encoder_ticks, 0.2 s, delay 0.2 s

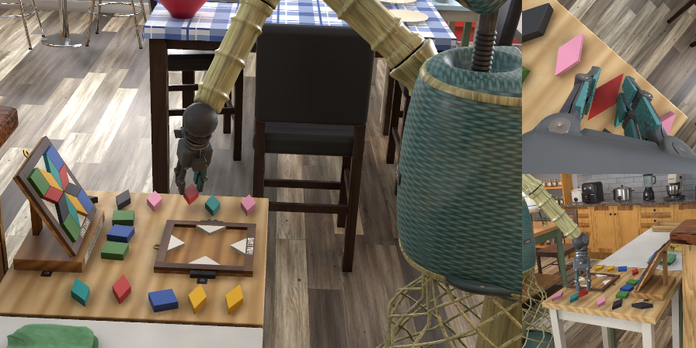R joints 133 14 21 112 104 47 134, 722 -217 73, 17 -34 -92, -90 -44 0, 38. Torso joints 597. Camera 441 1729 1021, 4 -90 -42, -100 -6 3
3565,2203,2287,3321,3228,2579,3569,38,597

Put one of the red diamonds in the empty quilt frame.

3581,2156,2345,3353,3219,2578,3560,27,597
